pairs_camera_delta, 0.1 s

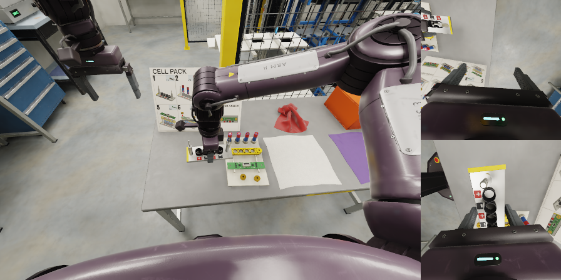R -5 43 583, 0 60 80, -10 -79 60, 64. L -271 -130 448, 0 60 80, -100 8 -6, 110. Base. Head -6 53. Camera 623, 0 -60 -80

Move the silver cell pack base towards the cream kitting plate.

R: position x=-3 y=+0 z=-1 rotation rx=+0.0 ry=-0.1 rz=+0.1 grip=-10 | L: position x=+0 y=+0 z=+0 rotation rx=+0.1 ry=+0.0 rz=+0.0 | base forward=+0 left=+0 turn_left=+0.0
